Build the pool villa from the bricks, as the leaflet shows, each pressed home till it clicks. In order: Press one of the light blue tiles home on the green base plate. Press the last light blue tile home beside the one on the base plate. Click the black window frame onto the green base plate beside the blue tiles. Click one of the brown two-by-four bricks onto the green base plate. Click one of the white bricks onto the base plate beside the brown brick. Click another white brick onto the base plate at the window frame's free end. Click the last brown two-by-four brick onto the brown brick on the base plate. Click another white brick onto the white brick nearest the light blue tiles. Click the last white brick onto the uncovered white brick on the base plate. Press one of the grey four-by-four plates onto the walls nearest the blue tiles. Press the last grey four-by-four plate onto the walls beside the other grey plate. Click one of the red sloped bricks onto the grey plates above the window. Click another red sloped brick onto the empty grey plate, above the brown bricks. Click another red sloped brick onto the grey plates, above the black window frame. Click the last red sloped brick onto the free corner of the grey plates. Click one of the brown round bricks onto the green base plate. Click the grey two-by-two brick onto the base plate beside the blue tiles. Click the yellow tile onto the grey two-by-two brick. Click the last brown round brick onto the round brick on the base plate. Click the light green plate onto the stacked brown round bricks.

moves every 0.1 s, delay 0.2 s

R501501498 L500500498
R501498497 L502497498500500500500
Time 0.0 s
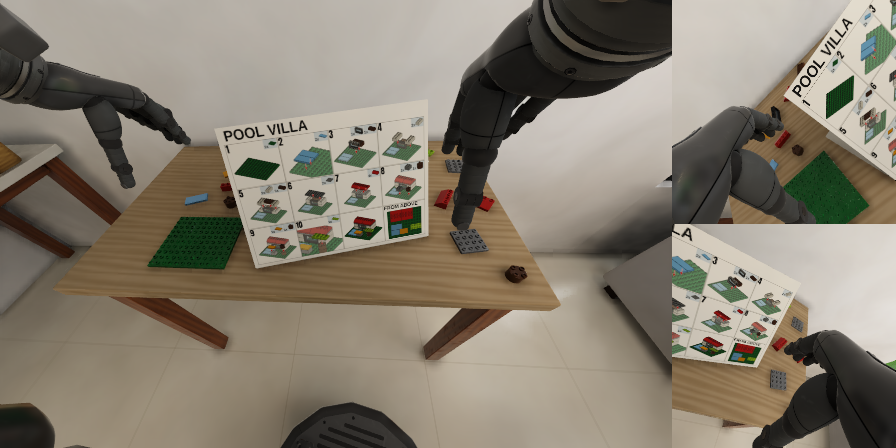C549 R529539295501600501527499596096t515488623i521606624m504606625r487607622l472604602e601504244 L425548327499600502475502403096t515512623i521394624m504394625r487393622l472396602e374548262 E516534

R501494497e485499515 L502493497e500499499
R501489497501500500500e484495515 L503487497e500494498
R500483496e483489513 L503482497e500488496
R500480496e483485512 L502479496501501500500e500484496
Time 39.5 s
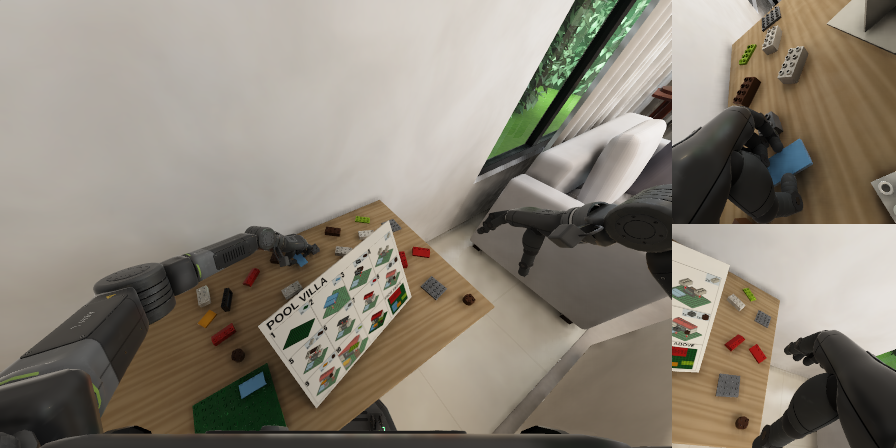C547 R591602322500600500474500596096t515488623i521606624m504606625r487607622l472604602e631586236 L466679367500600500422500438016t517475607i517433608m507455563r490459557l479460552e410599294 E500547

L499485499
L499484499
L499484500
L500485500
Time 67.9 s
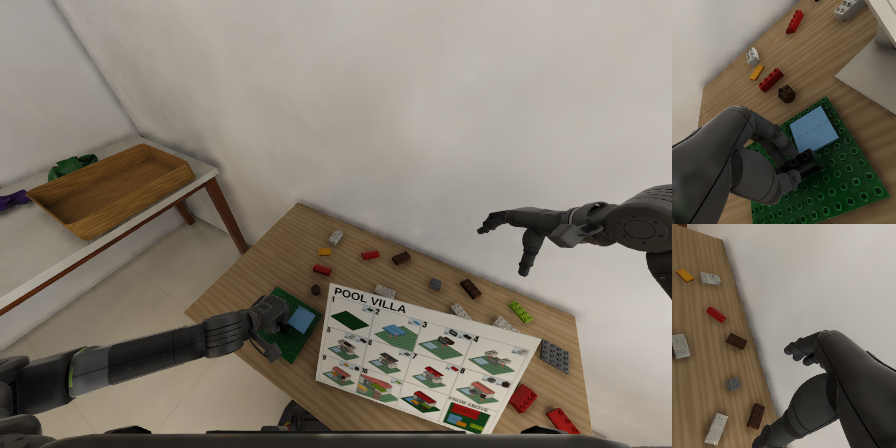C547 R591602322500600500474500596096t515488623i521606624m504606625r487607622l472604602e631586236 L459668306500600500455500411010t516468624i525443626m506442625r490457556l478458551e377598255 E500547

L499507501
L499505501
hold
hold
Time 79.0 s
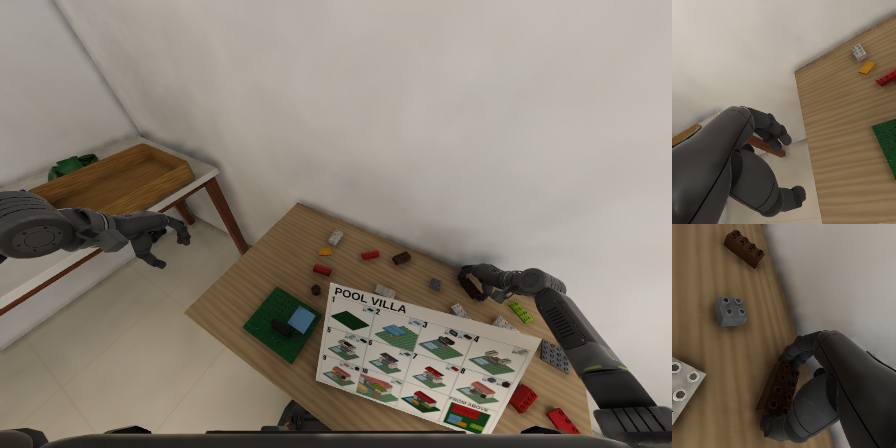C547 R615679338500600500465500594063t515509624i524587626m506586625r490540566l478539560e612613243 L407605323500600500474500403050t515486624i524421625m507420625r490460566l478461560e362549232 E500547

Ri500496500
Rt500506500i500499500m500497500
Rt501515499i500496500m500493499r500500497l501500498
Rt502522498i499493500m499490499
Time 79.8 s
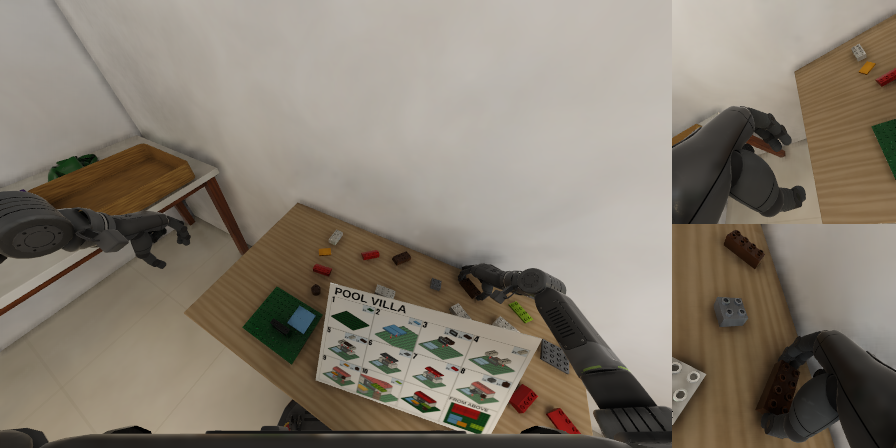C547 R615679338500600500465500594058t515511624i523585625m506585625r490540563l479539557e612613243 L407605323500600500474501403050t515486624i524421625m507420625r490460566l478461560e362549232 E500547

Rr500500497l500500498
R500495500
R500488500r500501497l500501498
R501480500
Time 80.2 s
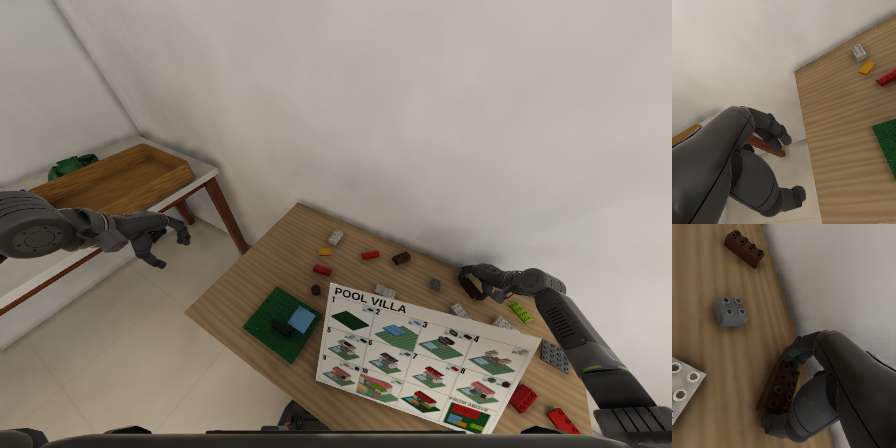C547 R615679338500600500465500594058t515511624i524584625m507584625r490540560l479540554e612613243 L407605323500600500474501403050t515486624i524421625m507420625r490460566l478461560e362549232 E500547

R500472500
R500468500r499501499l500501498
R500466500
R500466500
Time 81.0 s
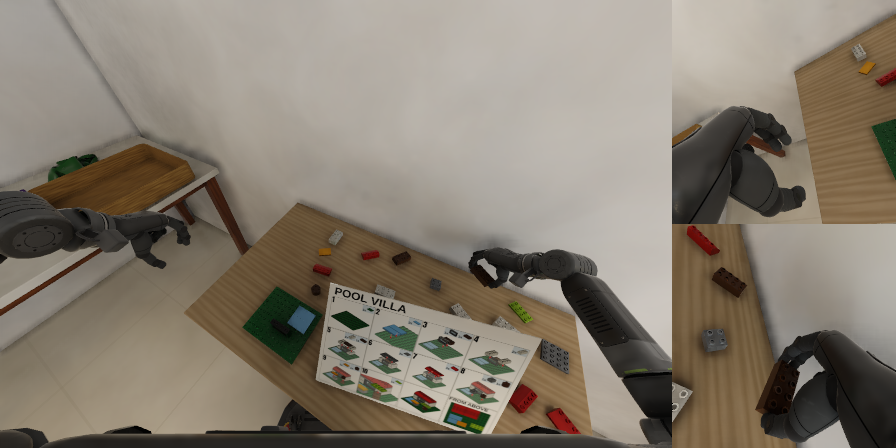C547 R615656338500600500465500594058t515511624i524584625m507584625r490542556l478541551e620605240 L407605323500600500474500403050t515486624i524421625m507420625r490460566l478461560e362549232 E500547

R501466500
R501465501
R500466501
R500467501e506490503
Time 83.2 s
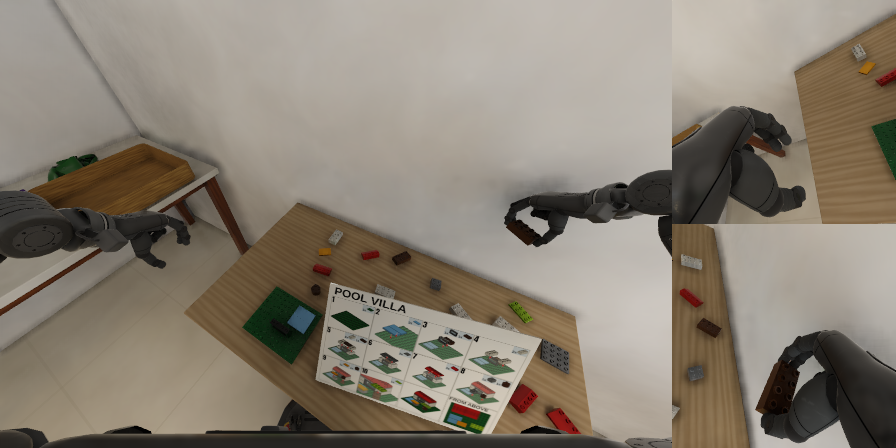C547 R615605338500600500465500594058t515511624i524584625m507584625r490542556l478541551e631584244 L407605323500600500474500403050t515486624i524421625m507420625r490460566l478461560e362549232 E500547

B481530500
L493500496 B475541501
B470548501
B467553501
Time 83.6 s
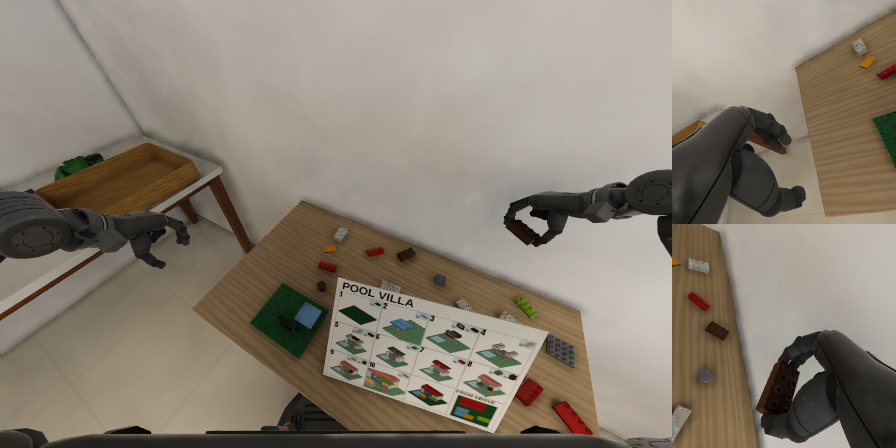C548 R614606338499600500465500594058t515511624i524584625m507584625r490542556l478541551e631584244 L405605323500600500474500403050t515486624i524421625m507420625r490460566l478461560e362549231 E500547

B467552501
B468550501
B473542500
B478534500
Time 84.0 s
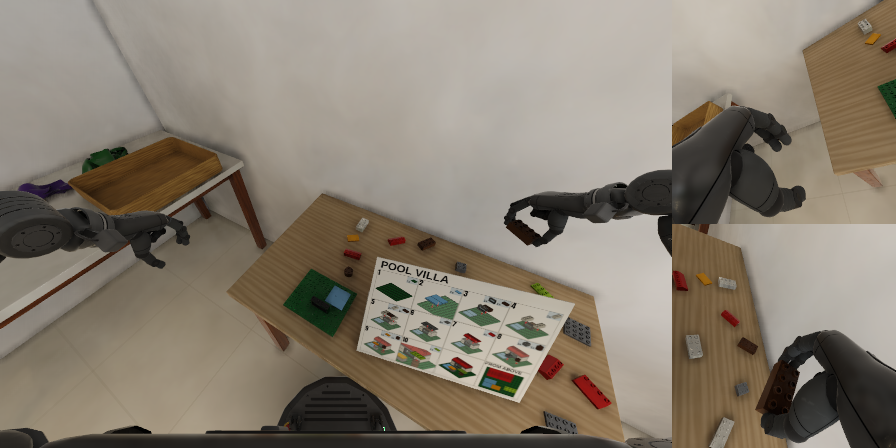C547 R616605338500600500465500594058t515511624i524584625m507584625r490542556l478541551e635584246 L407605323501600500474501403050t515486624i524421625m507420625r490460566l478461560e366549234 E500547

B485523501
Rt500521498r500501500 B493511501
hold
hold
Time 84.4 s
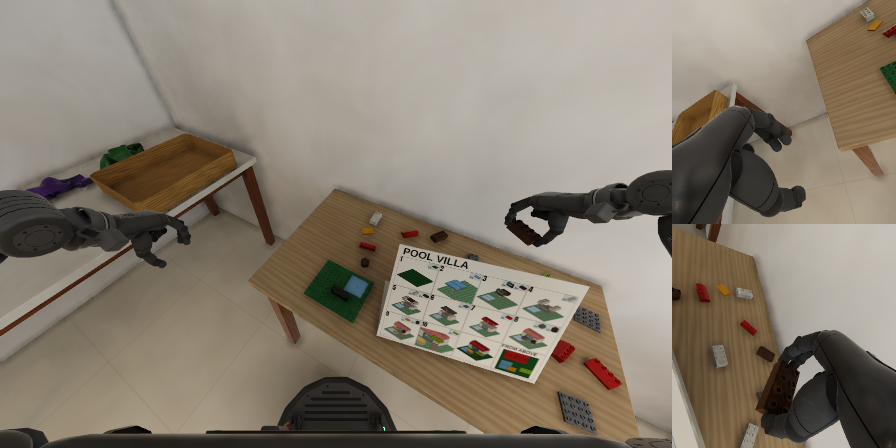C547 R616605339501600501465500594058t515511624i524584625m507584625r490542556l478541551e634584246 L408605324501600501474501403050t515486624i524421625m507420625r490460566l478461560e364549234 E500547

hold
hold
hold
R498497499500500500500
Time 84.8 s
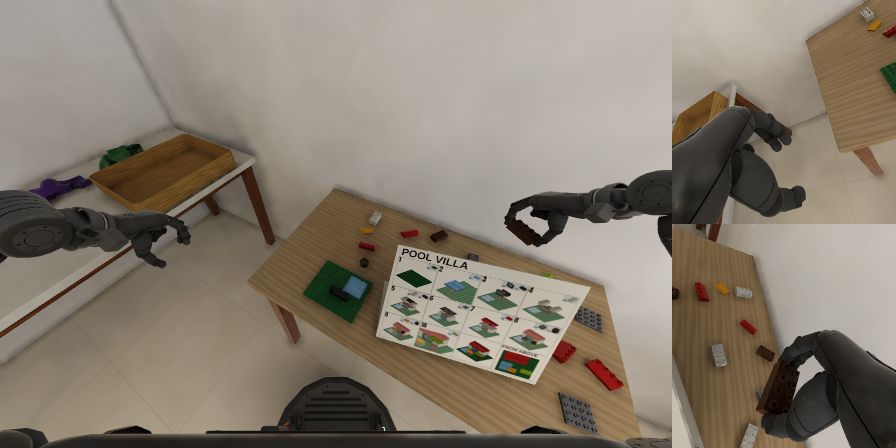C548 R615606338500600500465500594058t515511625i524584625m507584625r490543556l478541551e630584244 L406605323500600500474500403050t515486624i524421625m507420625r490460566l478461560e361549231 E500547

hold
hold
hold
R490497499500498500500
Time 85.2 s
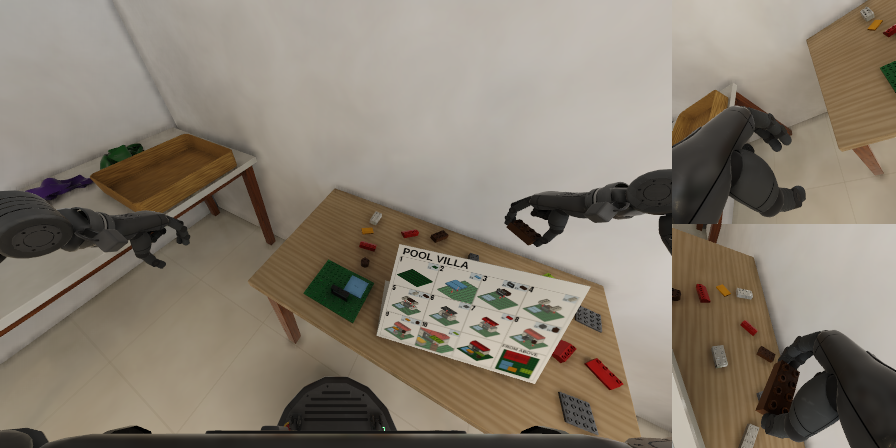C547 R615605338500600500465500594058t515511625i524584625m507584625r490543556l478541551e632584245 L407605323501600500474501403050t515486624i524421625m507420625r490460566l478461560e362549232 E500547

R477495497500496500500
R461496495500494500500
R450498494500492500500t502522497
R444499494500491500500
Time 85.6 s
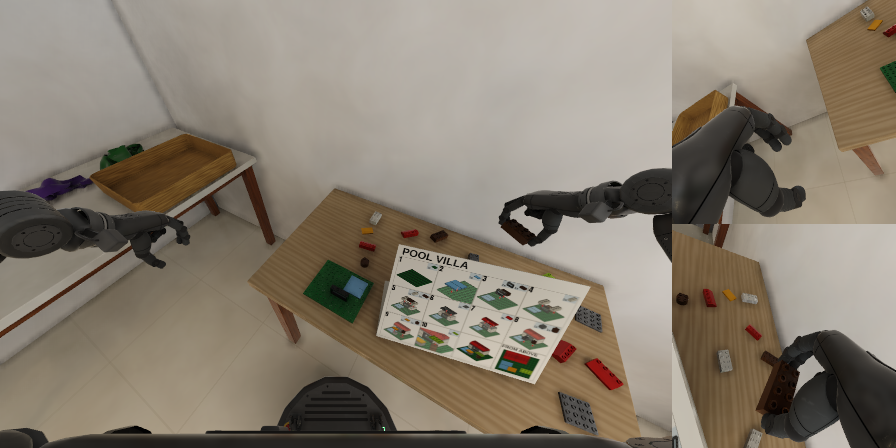C547 R609604337500600500462500592058t515511625i524584625m507584625r490543556l478541551e631584245 L407605323500600500474500403050t515486624i524421625m507420625r490460566l478461560e362549232 E500547

R444499494500491500500
R443499493500490501500
R444500493500490501500
R444500494500491501500
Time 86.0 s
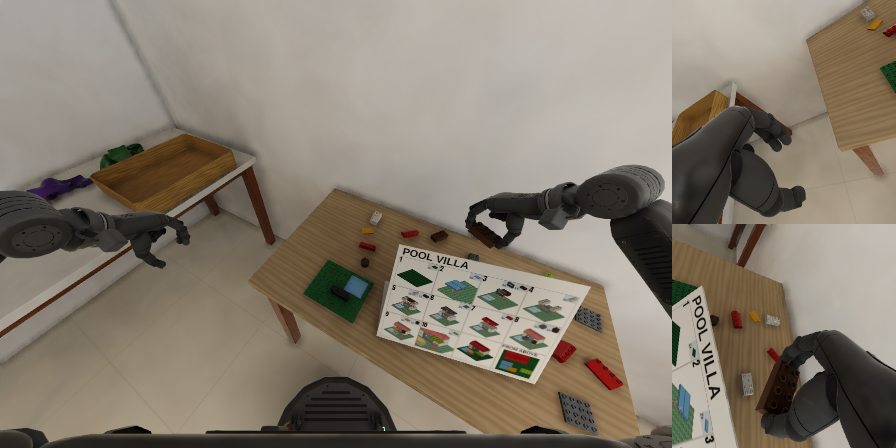C547 R586604335501600500450500587058t515511625i524584625m507584625r490543556l478541551e629587249 L407605323500600500474500403050t515486624i524421625m507420625r490460566l478461560e362549232 E500547

R445499494500491500500
R444499493500491500500
R444499493500491501500
R445500493500491501500e469516534
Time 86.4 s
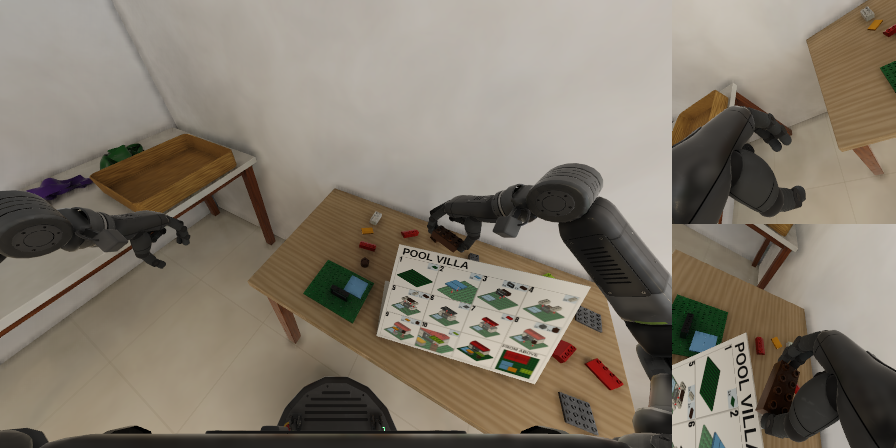C547 R563604332500600500439500579058t515511625i524584625m507584625r490543556l478541551e623592260 L407605323500600500474500403050t515486624i524421625m507420625r490460566l478461560e362549232 E500547

R446500493500491500500
R446502493500491500500
R447504493500491501500
R450508494500491501500
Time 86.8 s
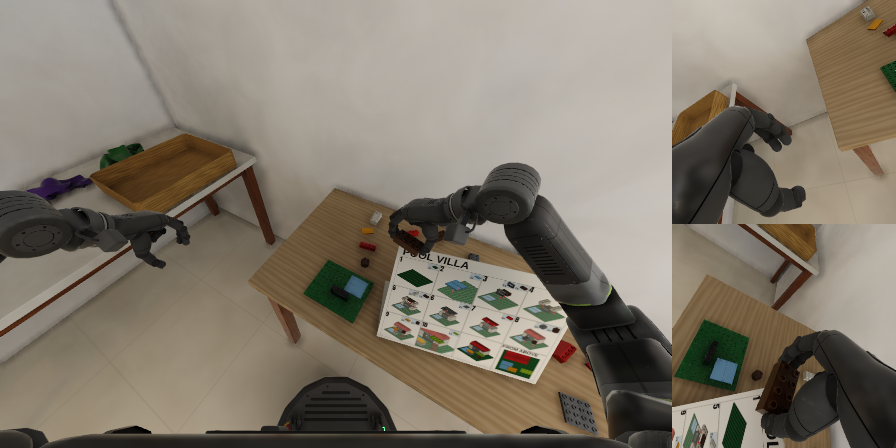C547 R539604329500600500429500570058t515511625i524584625m507584625r490543556l478541551e612599274 L407605323500600500474500403050t515486624i524421625m507420625r490460566l478461560e362549232 E500547

R452513494500491500500
R455519494500492500500
R459525494500493501500
R466530495500494501500
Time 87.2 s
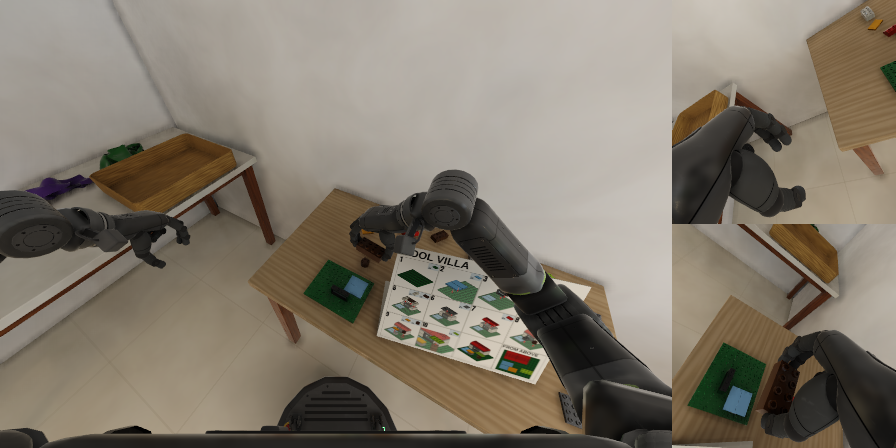C547 R518609326501600500420500561058t515511625i524584625m507584625r490543556l478541551e598603284 L407605323500600500474500403050t515486624i524421625m507420625r490460566l478461560e362549232 E500547

R472535496500495500500
R478538496500497500500
R483540497500497501500
R489540498
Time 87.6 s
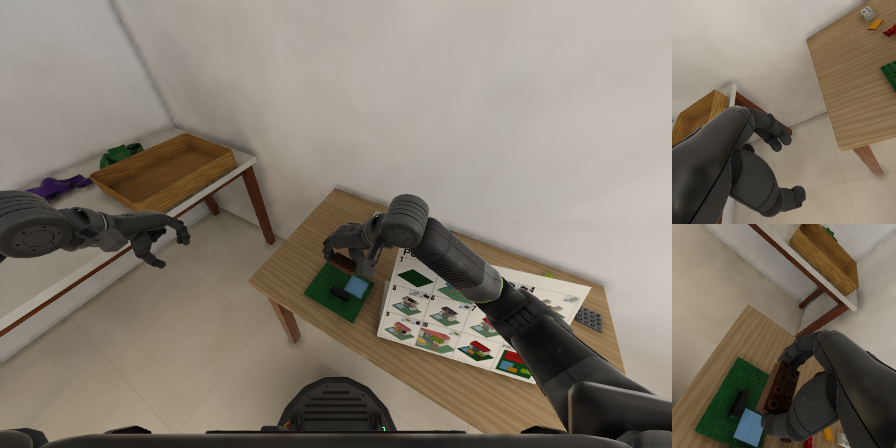C547 R504622324501600500416501554058t515511625i524584625m507584625r490543556l478541551e588609285 L407605323501600500474500403050t515486624i524421625m507420625r490460566l478461560e363549232 E500547

R493541499
R496542499500499500500
R498541499
R500540499
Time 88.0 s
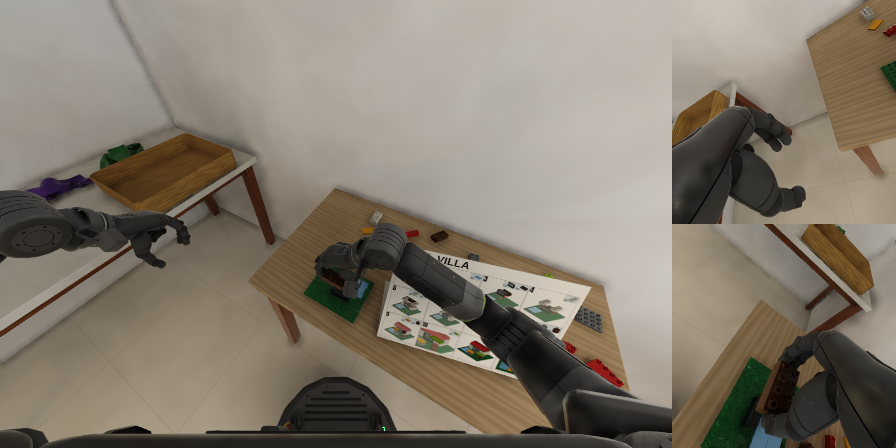C547 R499640323500600499415500552058t515511625i524584625m507584625r490543556l478541551e586616279 L407605323501600500474500403050t515486624i524421625m507420625r490460566l478461560e363549232 E500547

R501541500
R501541500
R501539500
R501535500
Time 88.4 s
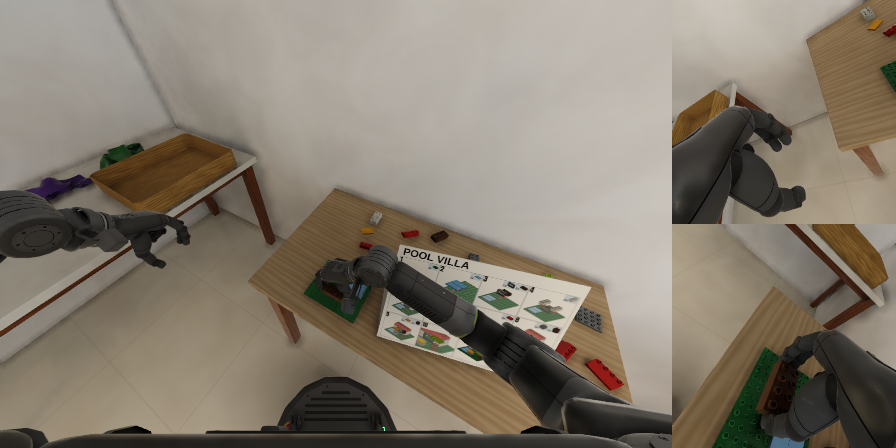C547 R498657323500600499414501551058t515511625i524584625m507584625r490543556l478541551e585620273 L407605323501600500474501403050t515486624i524421625m507420625r490460566l478461560e363549232 E500547

R501530500
R501523500
R501516500
R501508500
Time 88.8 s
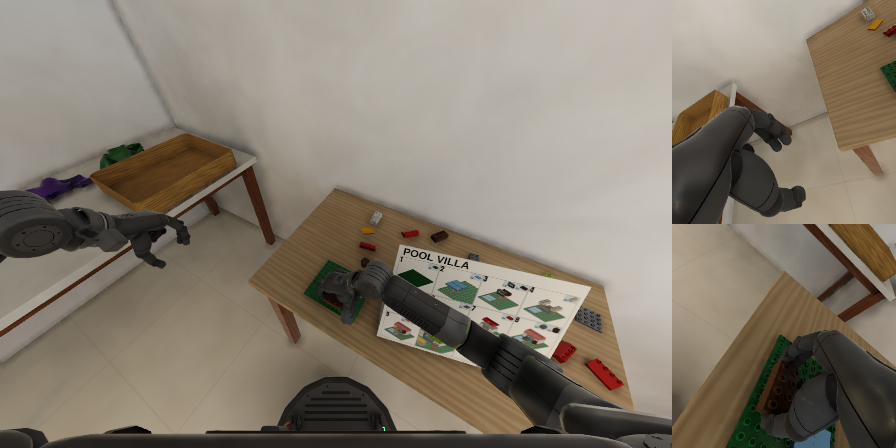C547 R499671323500600499414501551058t515511625i524584625m507584625r490543556l478541551e584623269 L407605323501600500474501403050t515486624i524421625m507420625r490460566l478461560e363549232 E500547

hold
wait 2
R500502499
R500505499500501500500
R500506499
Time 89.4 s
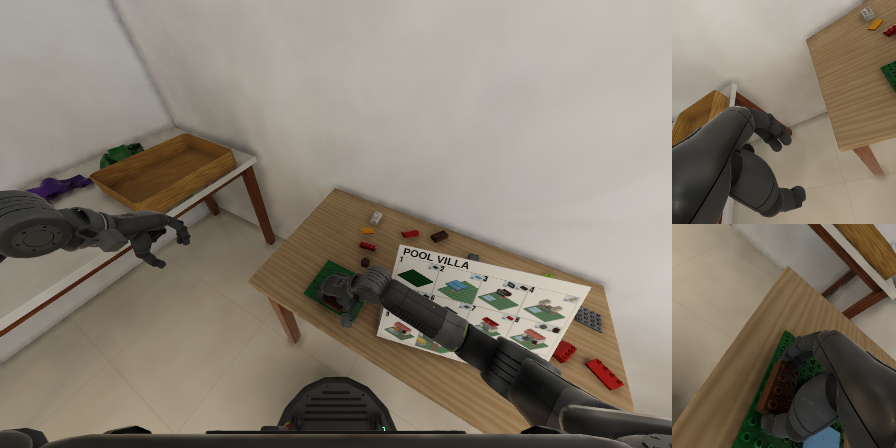C547 R499675323500600500414500551058t515511625i524584625m507584625r490543556l478541551e584624268 L407605323501600500474500403050t515486624i524421625m507420625r490460566l478461560e363549232 E500547

R501504500
R501502500
hold
hold
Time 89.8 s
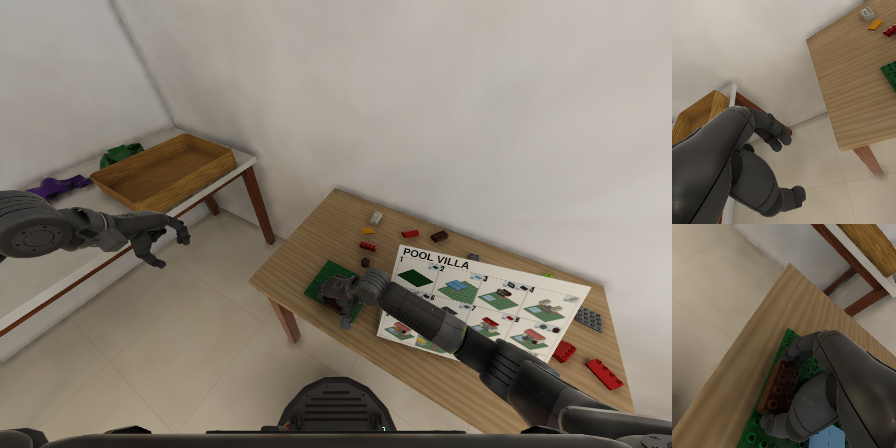C547 R498677323500600499415500552058t515511625i524584625m507584625r490543556l478541551e583624267 L407605323501600500474501403050t515486624i524421625m507420625r490460566l478461560e363549232 E500547

Rt501511499i500495500m500494499
R501500501t500499500i500499500m500499500
Ri500501500m500501500
Rt500499500i500502500m500502500
R501499500t500499500i500503500m500502500
Rt500498500i500503500m500503500
Rt500497500m500503500
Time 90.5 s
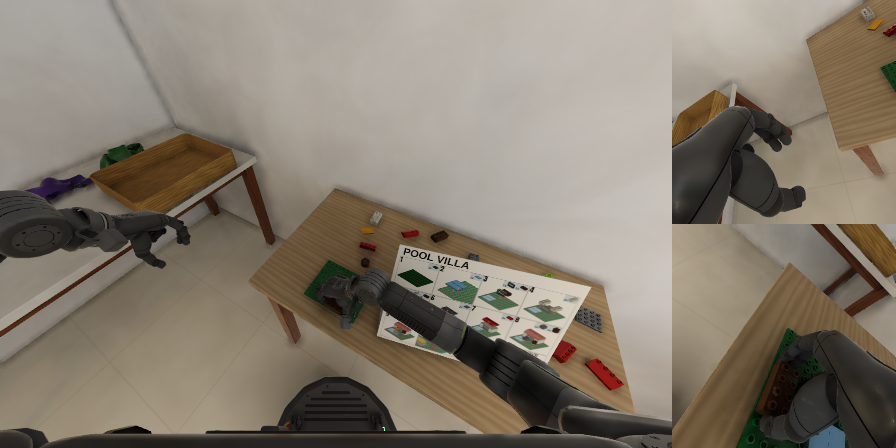C547 R498677323500600500415501552063t515508624i524587625m507586625r490543556l478541551e583624267 L407605323501600500474500403050t515486624i524421625m507420625r490460566l478461560e363549232 E500547

Rt500497500m500501500r500499502l500499501
Rr500500504l501498505
R501497500r500498506l500499504
R501493500r500499503l500499503
R501488500r500500502l500500502
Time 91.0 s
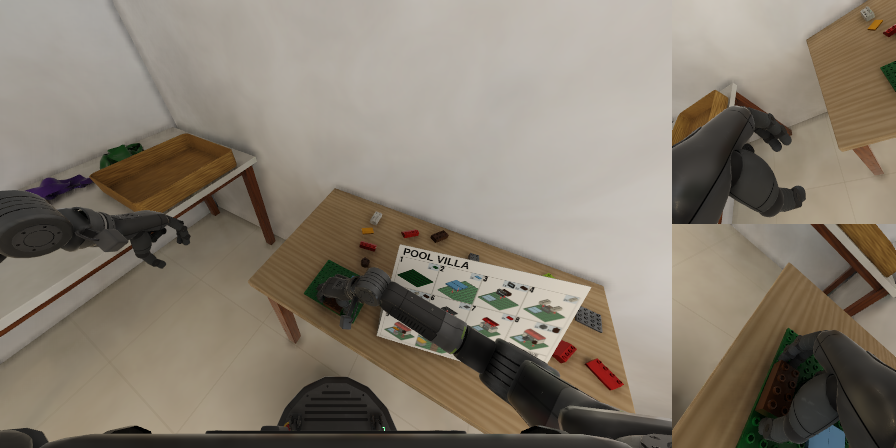C547 R498677323500600500415500552068t515505625i524588625m507588625r490542559l479540554e583624267 L407605323501600500474501403050t515486624i524421625m507420625r490460566l478461560e363549232 E500547

R501486500r500500502
R501487500l501500502
R505489498499500499500r500500502
R512490493497500495500r500500502l500500502
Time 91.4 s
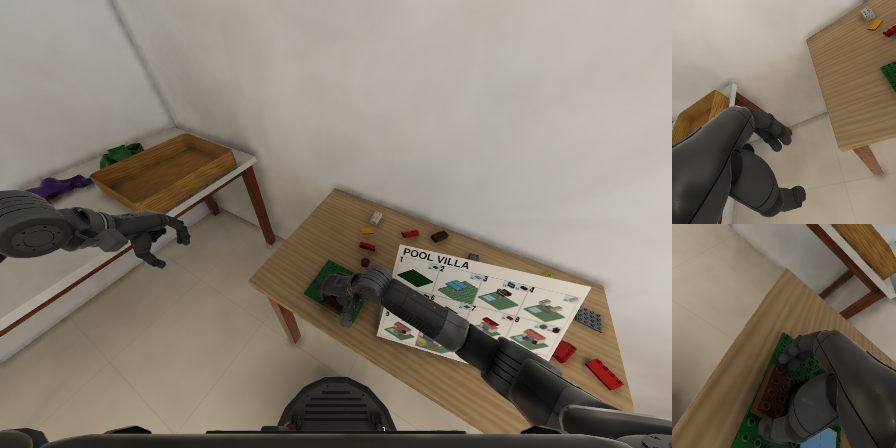C547 R498672323500600500415500552068t515505625i524588625m507588625r490542563l478539556e584624268 L407605323501600500474501403050t515486624i524421625m507420625r490460566l478461560e363549232 E500547

R517491490496500493500l500500502
R519492488496500492500
R516497491496500494500r500499501
R508505496498500497500
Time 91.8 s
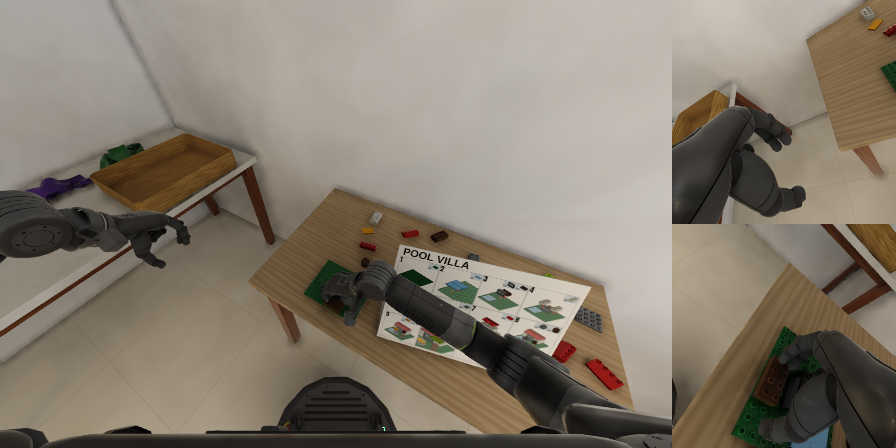C547 R504668320507600496415508552068t515505625i524588625m507588625r490541565l478539559e586622268 L407605323501600500474500403050t515486624i524421625m507420625r490460566l478461560e363549232 E500547

R503510499r500499501
R501511500
R501509500499500499500
R501510499
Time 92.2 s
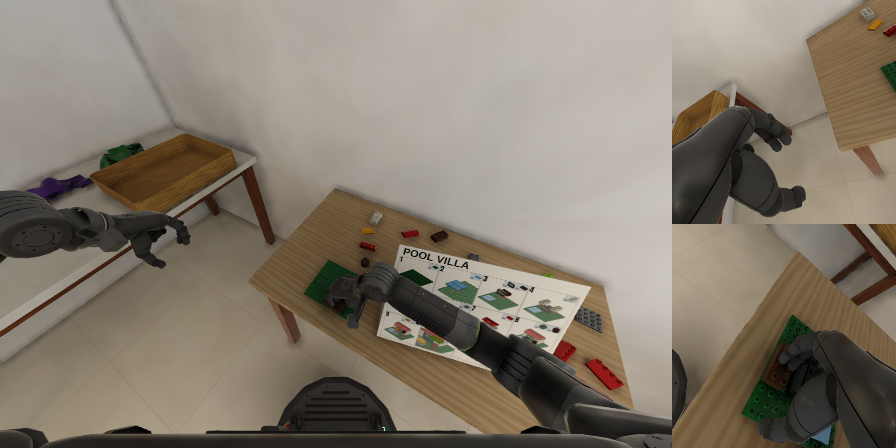C547 R507670318512599493415513552068t515505625i524588625m507588625r490540566l478539559e588622268 L407605323501600500474501403050t515486624i524421625m507420625r490460566l478461560e363549232 E500547

R502512499m499501500
R503514498m499503501
R504514498498500497500i500503500
R505515498i500505501
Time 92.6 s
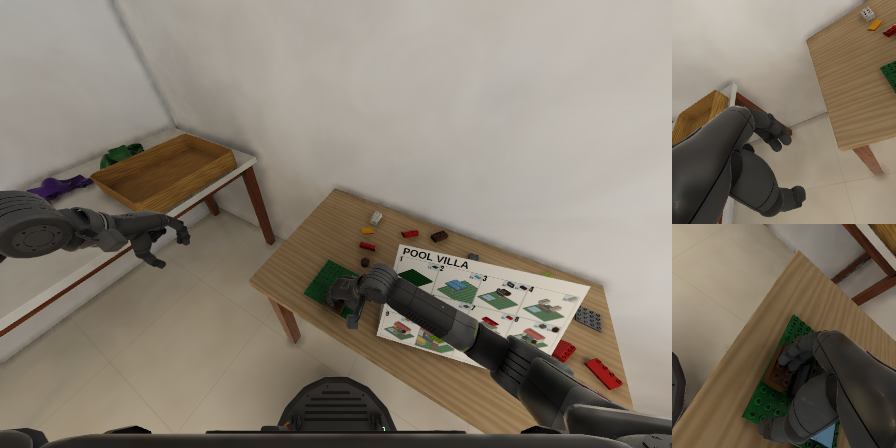C547 R506672319510599494415512552066t515505625i523585625m506586624r490540566l478539559e587622268 L407605323501600501474501403050t515486624i524421625m507420625r490460566l478461560e362549232 E500547

Rm500505502
Ri501507500m500506502
R504510499
R504504499497500497500i501508500m500507502
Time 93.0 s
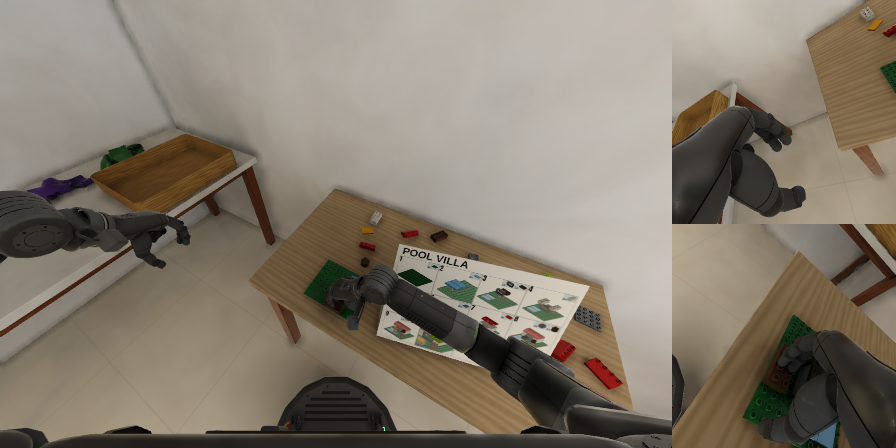C547 R506672319510599495415511552065t515505625i523585626m506585625r490540566l478539559e587622268 L407605324501600501474501403050t515486624i524421625m507420625r490460566l478461560e362549233 E500547

R503495499499500499500i501508500m500507502
R502485499502500503500
R501476500504500506500m500502500
R502472500504500508500i500497500m500497499
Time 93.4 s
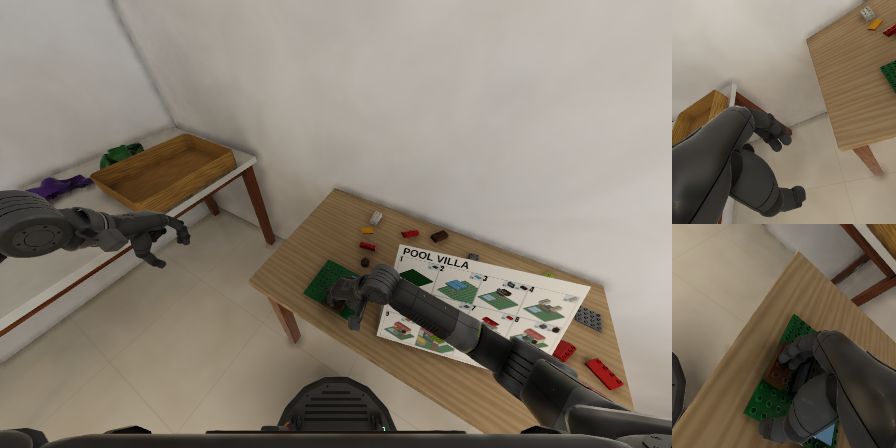C547 R507671318510599495415511552072t515505625i524592626m506592626r490540566l478539559e588622267 L407605323501600500474500403050t515486624i524421625m507420625r490460566l478461560e363549232 E500547

R502477499503500507500i500496500m500496499
R501488499502500504500
Ri500498500
hold
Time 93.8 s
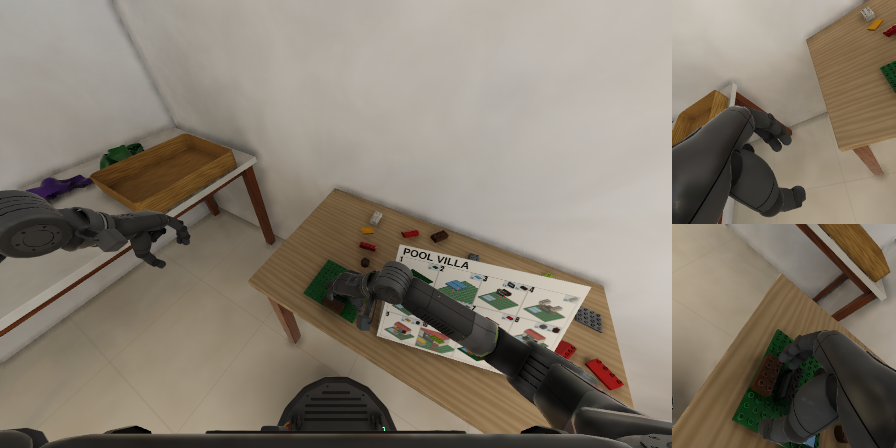C547 R507661318500600500415500552070t515505625i524590626m506589626r490540566l478539559e593620265 L407605323501600500474501403050t515486624i524421625m507420625r490460566l478461560e362549232 E500547

hold
hold
R501490500
R501479500
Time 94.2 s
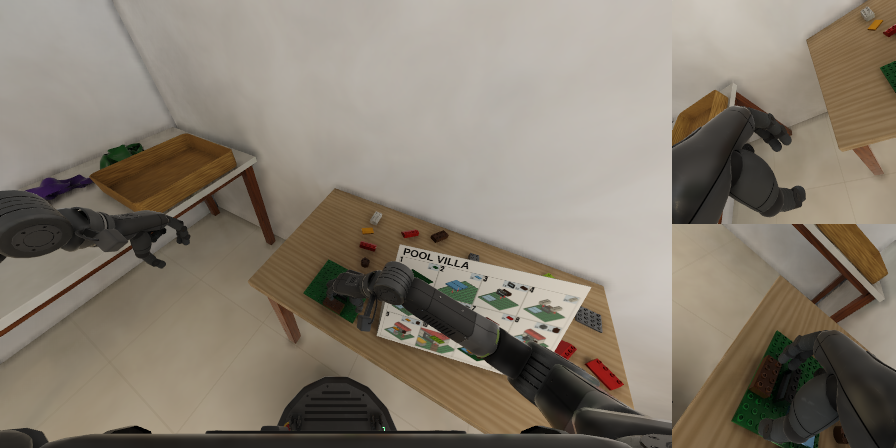C547 R507661318500600501415499552069t515505624i524589626m506589625r490540566l478539559e594620265 L407605323501600500474501403050t515486624i524421625m507420625r490460566l478461560e363549232 E500547

R501467501
R501460501
R501455501
R502456500
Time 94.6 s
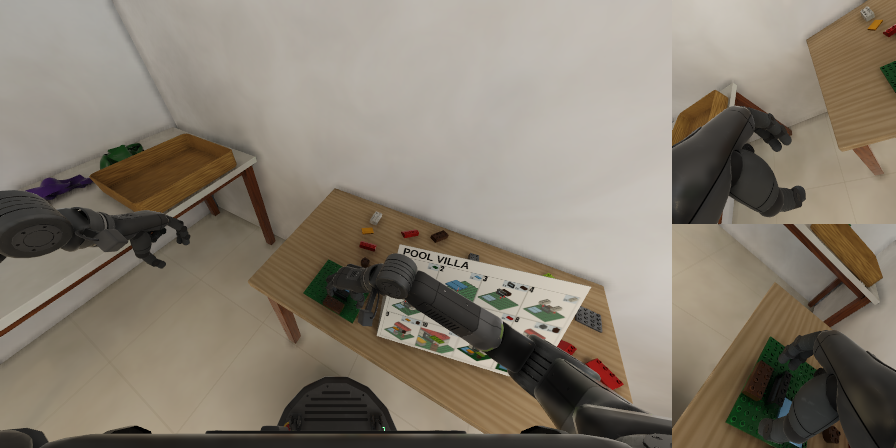C547 R507651318499600501415499552069t515505624i524589626m506589625r490540566l478539559e594619267 L407605323501600500474501403050t515486624i524421625m507420625r490460566l478461560e362549232 E500547

R503454500
R505454500500501500500
R510454501500503500500
R515456501499504500500
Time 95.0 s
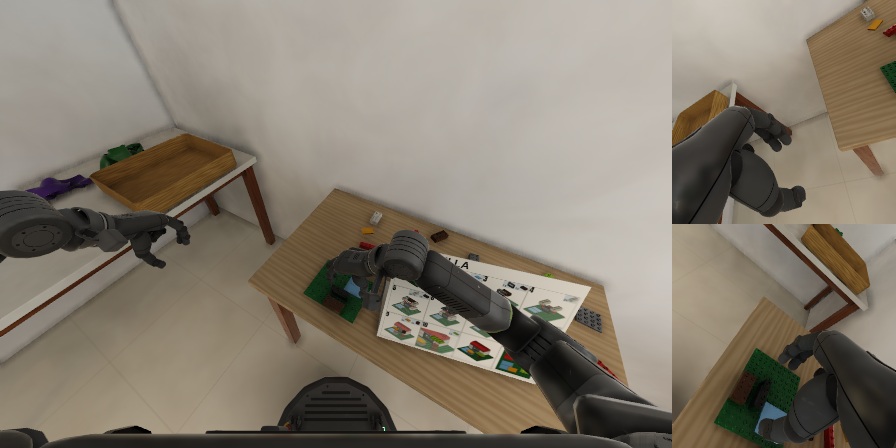C547 R507632318499600501415499552069t515505625i524589626m506589625r490540566l478539559e594615274 L407605323501600500474500403050t515486624i524421625m507420625r490460566l478461560e362549232 E500547

R523459501499505500500
R530462502500507500500
R538468502500509500500
R543474502500511500500
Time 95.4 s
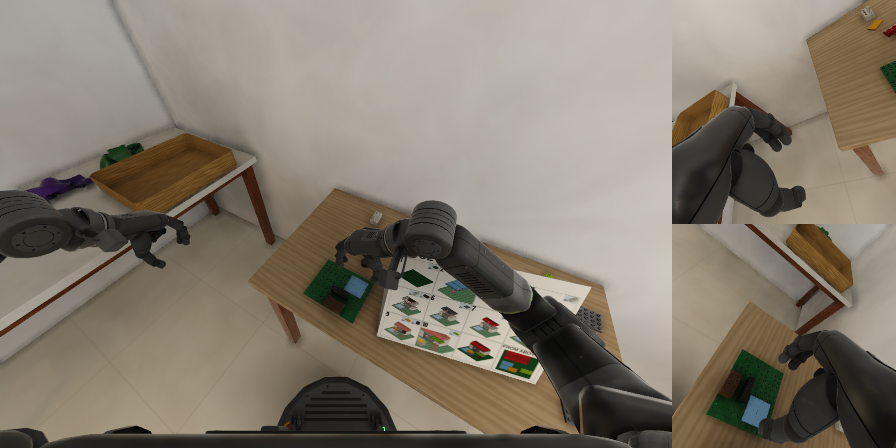C547 R514615318499600501418499558069t515505625i524589626m506589625r490540566l478539559e596608281 L407605323501600500474500403050t515486624i524421625m507420625r490460566l478461560e363549232 E500547

R549482503499512499500
R551489503499513499500e533487474
R553495503500514500500e534488465
R555498503500514500500e534486460
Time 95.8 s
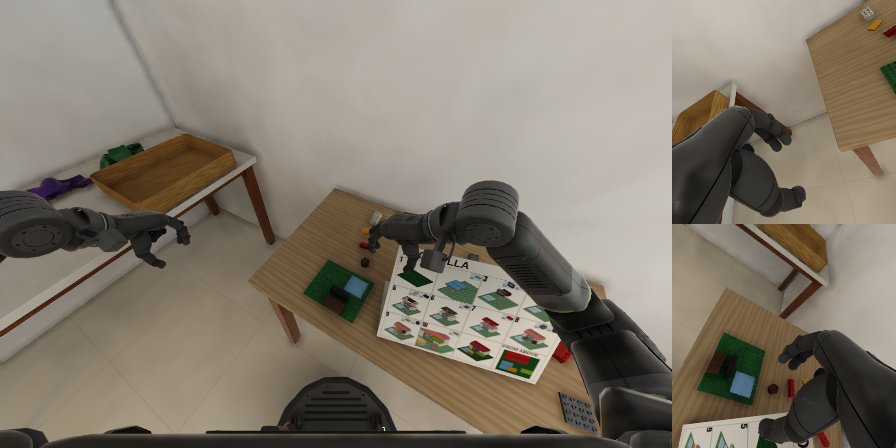C547 R533605319500600501429500570069t515505625i524589626m506589625r490540566l478539559e608600277 L407605323501600500474501403050t515486624i524421625m507420625r490460566l478461560e362549232 E500547

R555499503500513500500
R555499504500513500500
R555500504500514500500
R555500503499514499500
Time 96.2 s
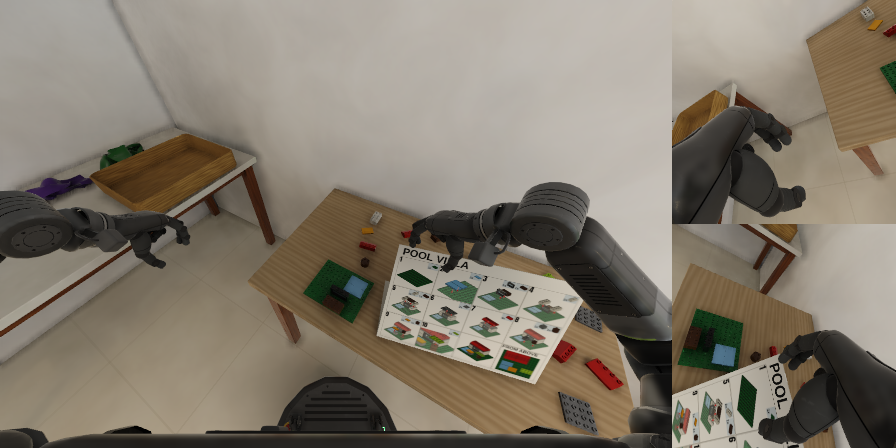C547 R555604320499600501444499583069t515505625i524589626m506589625r490540566l478539559e622594261 L407605323501600500474501403050t515486624i524421625m507420625r490460566l478461560e362549232 E500547

R553500503499514499500e516478464
R552500504500513500500e509488467
R545501503500511500500e503499474
R538501502500510499500
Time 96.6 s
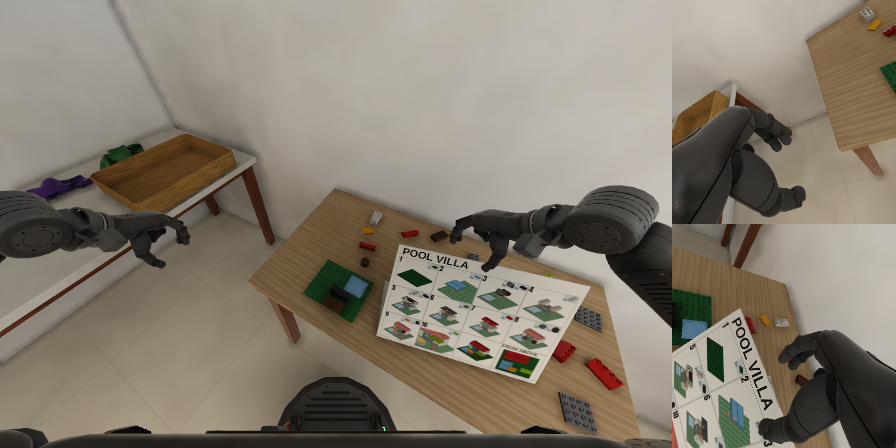C547 R577604322500600500462500592069t515505625i524589626m506589625r490540566l478539559e631584244 L407605323501600500474501403050t515486624i524421625m507420625r490460566l478461560e362549232 E500547

R527502502500507499500
R516504502500504499500
R508503502
R502501501500501500500
